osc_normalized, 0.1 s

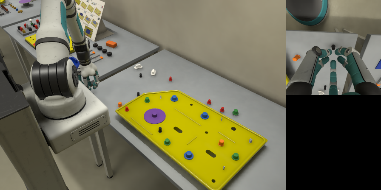R 328 422 39, 0 0 -100, 74 67 0, 24, tips 0 -20 147, 19 -6 146, 12 16 147, -12 16 146, -20 -6 147. Base. Camera -93 -666 885, 44 63 -64, 79 -61 -6

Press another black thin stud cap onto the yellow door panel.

[0.001, -0.001, -0.062, 0.000, 0.000, 0.000, 0.69, 0.000, 0.000, 0.000, 0.000, 0.000, 0.000, 0.000, 0.000, 0.000, 0.000, 0.000, 0.000, 0.000, 0.000, 0.000, 0.000, 0.000, 0.000]
